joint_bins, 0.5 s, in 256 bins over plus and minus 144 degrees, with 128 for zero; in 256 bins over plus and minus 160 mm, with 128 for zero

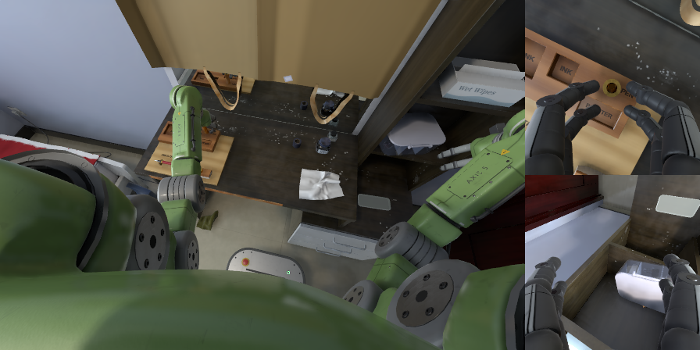R joints 32 -7 71 69 129 125 -1, 513 -504 294, 39 -39 -84, -11 88 -46, 126, tips 18 -74 147, 18 74 147, -18 74 147, -18 -74 147. L joints 19 -1 56 47 29 -98 125, 597 385 85, 31 13 -94, 41 -91 1, 33, tips 18 25 146, 18 -24 146, -18 -24 146, -18 24 147. Torso joints 705. Base. Camera 95 13 771, 44 10 -89, 22 -98 0

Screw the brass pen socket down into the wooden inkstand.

128 128 128 128 128 128 128 255 128 128 128 128 128 128 128 128 128 128 128 128 128 148 122 107 135 117 153 67 128 128 128 128 128 128 128 128 128 128 128 128 128 128 128 128
